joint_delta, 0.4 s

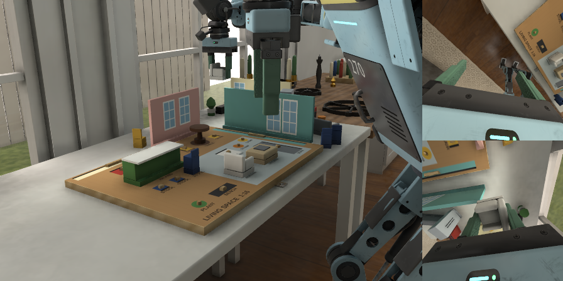R joints 131 80 -102 107 -87 92 -30, 436 -459 181, 0 0 -100, 84 -54 0, 51. L joints 8 113 29 122 113 -86 40, 385 376 269, 0 1 -100, 0 -100 -1, 110. Torso joints 408. Base. Camera 458 977 393, 1 -95 -30, -100 0 -3

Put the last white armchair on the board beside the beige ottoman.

R493419470595501450677490 L499500500500499501500500 B500500500
